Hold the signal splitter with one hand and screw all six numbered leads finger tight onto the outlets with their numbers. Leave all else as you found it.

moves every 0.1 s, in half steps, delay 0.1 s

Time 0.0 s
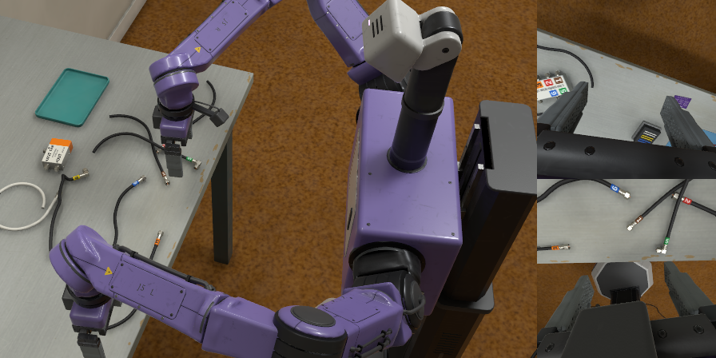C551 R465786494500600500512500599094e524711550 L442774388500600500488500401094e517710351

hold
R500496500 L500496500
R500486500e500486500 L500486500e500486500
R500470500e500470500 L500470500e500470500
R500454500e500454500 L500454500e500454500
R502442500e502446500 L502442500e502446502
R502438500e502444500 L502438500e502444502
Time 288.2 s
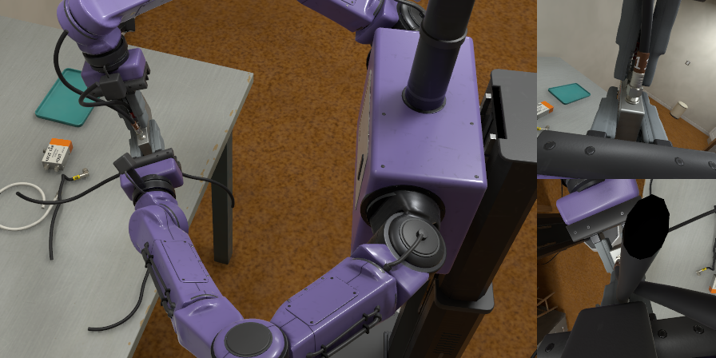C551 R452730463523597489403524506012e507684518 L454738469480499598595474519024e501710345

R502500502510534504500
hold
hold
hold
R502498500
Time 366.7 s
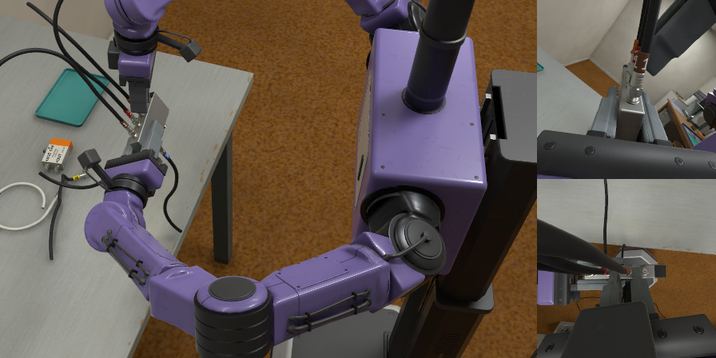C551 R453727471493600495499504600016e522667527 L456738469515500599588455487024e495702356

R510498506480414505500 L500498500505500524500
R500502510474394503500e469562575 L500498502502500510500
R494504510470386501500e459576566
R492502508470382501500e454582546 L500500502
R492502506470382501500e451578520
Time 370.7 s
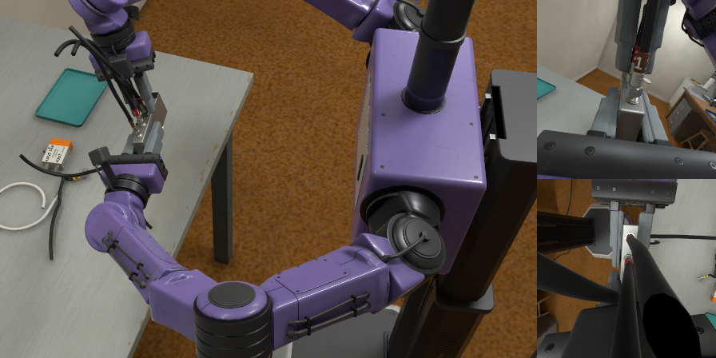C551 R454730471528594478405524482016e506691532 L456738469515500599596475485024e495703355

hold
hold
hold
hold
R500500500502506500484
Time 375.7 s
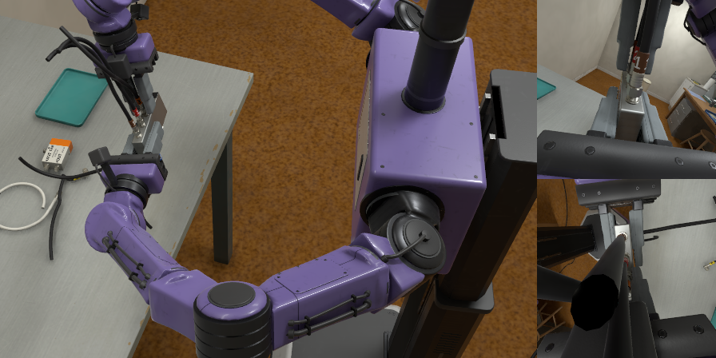C551 R454730471525594478403525498016e507688533 L456738469515500599596475485024e495703355

hold
R502500500498490500500
hold
hold
hold
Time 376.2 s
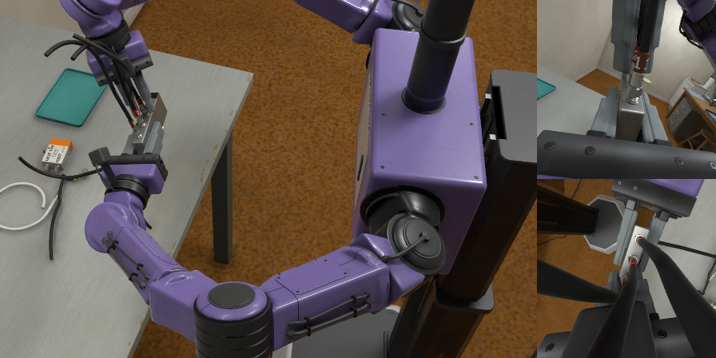C551 R454730471531593480408524467016e504692530 L456738469515500599596475485024e495703355

R500500500510534500484
R500500500518568499500
R502498500524594499500e527460523
R504498500526602499500
R504498500528604499500
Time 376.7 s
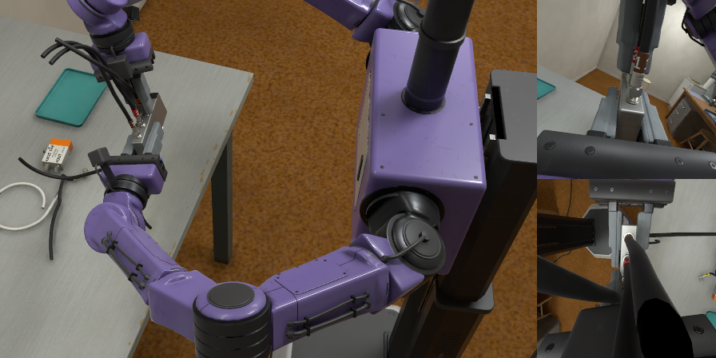C551 R454730471523595478404525508011e508686534 L456738469515499599596475485024e495703355

R502498500526598499500e528454499
R502500500518568499500
R502500500
hold
hold
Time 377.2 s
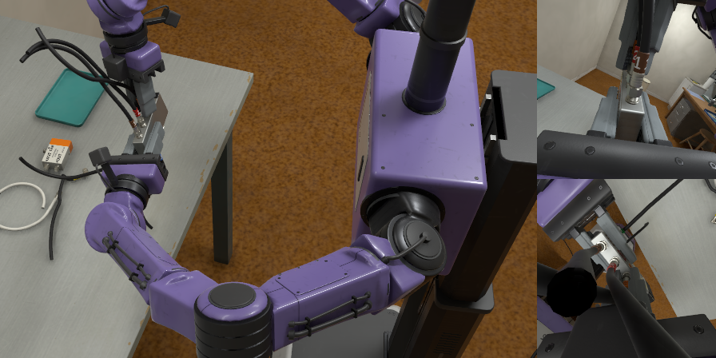C551 R454730470512598482422521559011e512680534 L456738469516500599596475485024e495703355

hold
R502500498502500500500
R502500498502500500510
R502500500494474500505
R500500500486440499500
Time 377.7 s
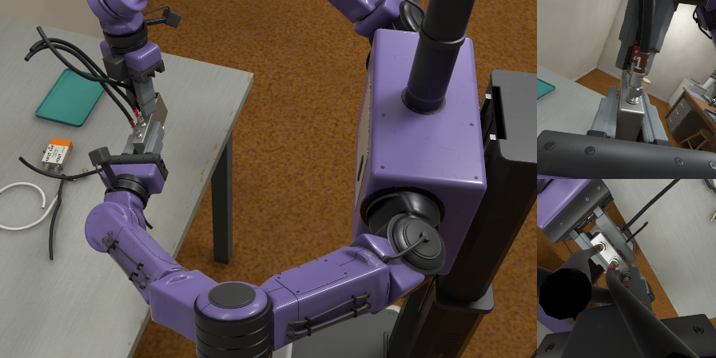C551 R454730470512598483422520559017e512680534 L456738469515500599595474485024e495703355

R500500502478412499500
R500500500474400499500e468550493
R500502500474398501500
R500502500474398501500
R500502500480422501500
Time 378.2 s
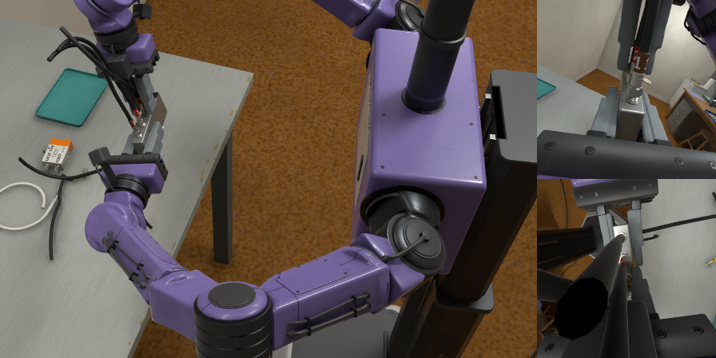C551 R454730471524595478403525502016e507688533 L456738469515499599596475485024e495703355

R502500498488456501500
R502500498496484500500
hold
hold
hold
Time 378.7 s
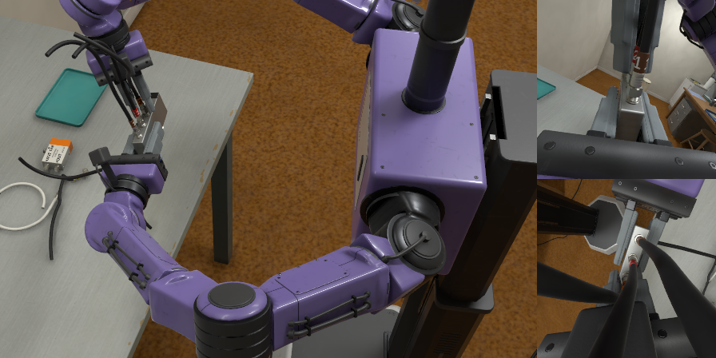C551 R454730471532593479409524467016e505692530 L456738469515500599596475485024e495703355

hold
R502500500512534501484e509490514
R504498500520570501500
R504498500526596501500
R504498502528602501500
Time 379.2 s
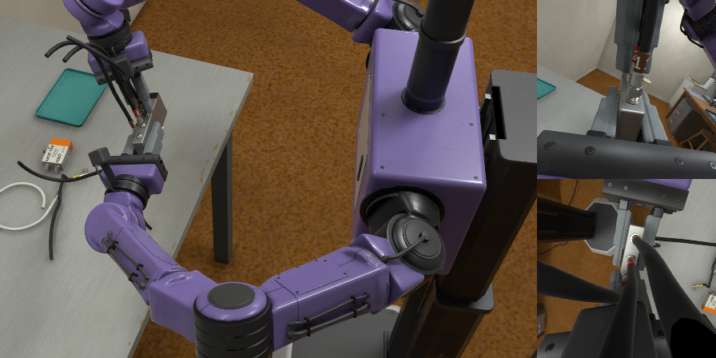C551 R454730470528594479404525484011e506690532 L456738469515499599596475485024e495703355

R502498500528604499500e530452507
R502498500526598499500
R502500500518570499500
hold
hold
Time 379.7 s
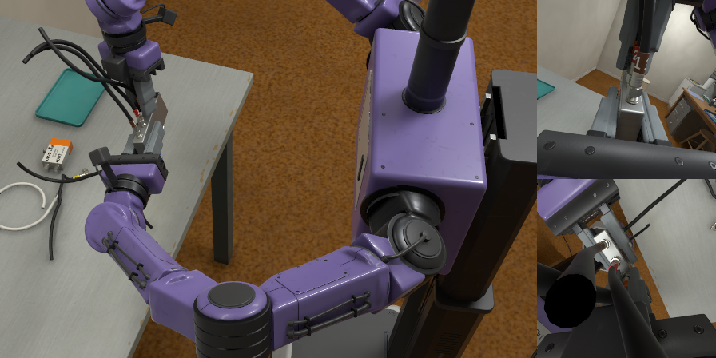C551 R454730471513598482419521555011e512680534 L456738469516499599596475485024e495703355

hold
hold
hold
R502498498492466500510
R502498500484430499505
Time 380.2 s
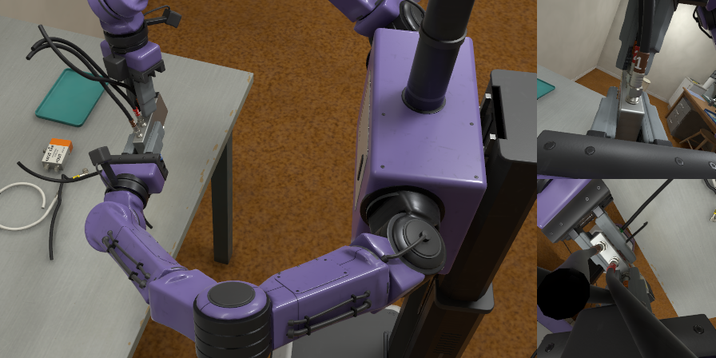C551 R454730471512598483422520560011e512680534 L456738469516500599596475485024e495703355

R500500502476404499500e468550499
R498502500474396499500
R500502500474396501500
R500502498476402501500
R502500498484432501500
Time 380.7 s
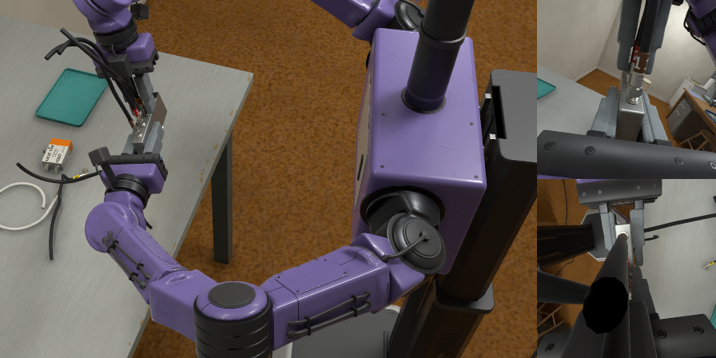C551 R454730471525595479403525498016e507688533 L456738469515500599596475485024e495703355

R502500498492464500500
hold
hold
hold
hold
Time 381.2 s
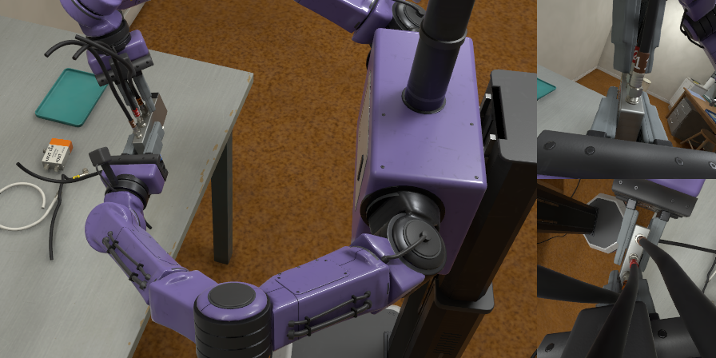C551 R454730471531593480409523467016e505691530 L456738469515500599596475485024e495703355

hold
hold
R502500500510536500484e507494514
R502500500518570499500
R502498500524596499500
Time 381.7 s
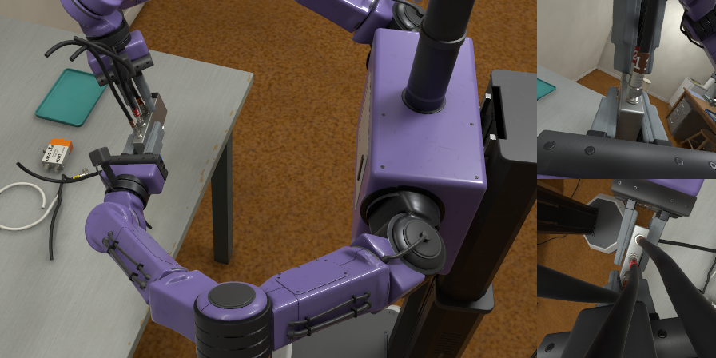C551 R454730470530593480407524471016e505691530 L456738469515500599596475485024e495703355

R502498500526602499500
R502498500526604499500e530452509
R502498498526598499500
R502498500518570499500
hold
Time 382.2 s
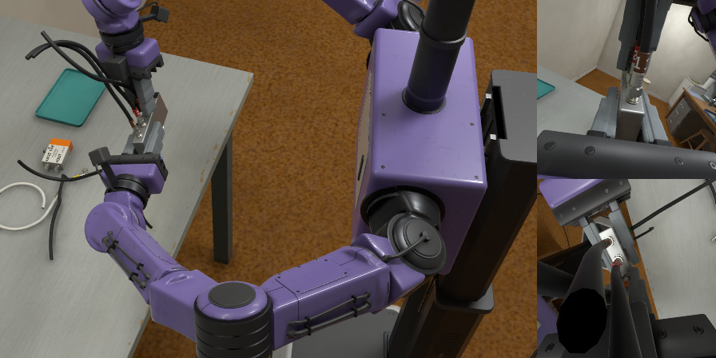C551 R454730471515597481414523546011e511682534 L456738469516499599596475485024e495703355

hold
hold
hold
hold
hold
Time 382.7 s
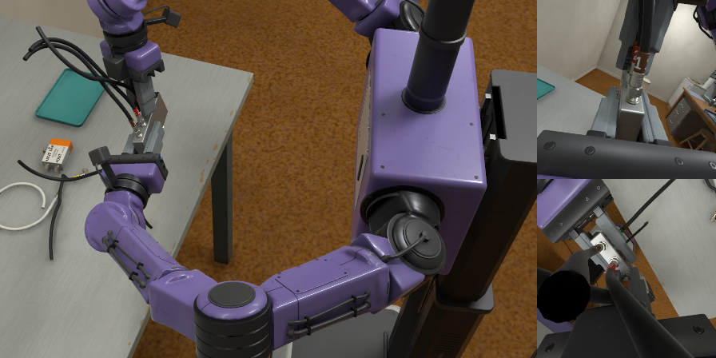C551 R454730471512598482422521560011e512680534 L456738469516500599596475485024e495703355

R502500500492466500510
R502500500482430501505e476538505
R500500500476404499500
R500502500474398499500
R500502500474396501500
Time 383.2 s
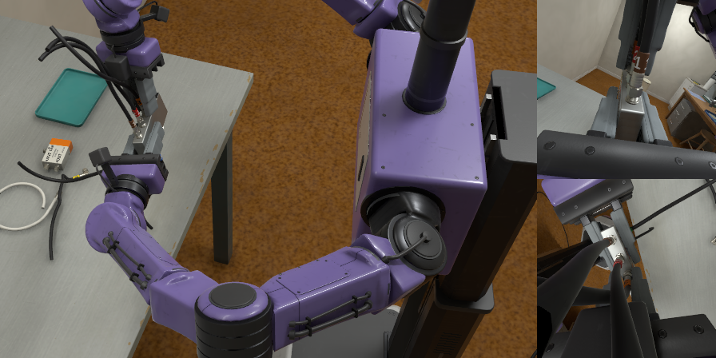C551 R454730471518596479408524530016e510685534 L456738469515500599596474486024e495703355

R502502498476402501500e471544475
R502500498482432501500
R502500500492466500500
hold
hold
